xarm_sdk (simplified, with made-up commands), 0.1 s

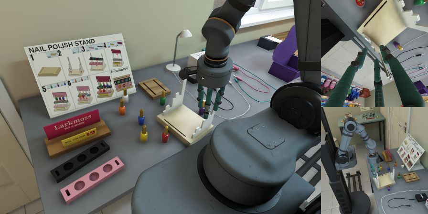R 310 -209 144, 2 -18 -98, 99 14 0, 47. Base. Camera -16 258 582, 61 -47 -64, -56 -82 8
arm.set_servo_cartesian([309.8, -208.7, 143.6, -179.8, 10.7, 98.0])
arm.set_gripper_position(313)
base.move(0.0, 0.0, 0.0)

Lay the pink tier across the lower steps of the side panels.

arm.set_servo_cartesian([325.6, -164.7, 146.6, -179.7, 10.0, 98.0])
arm.set_gripper_position(578)
base.move(-0.1, -0.3, 0.0)
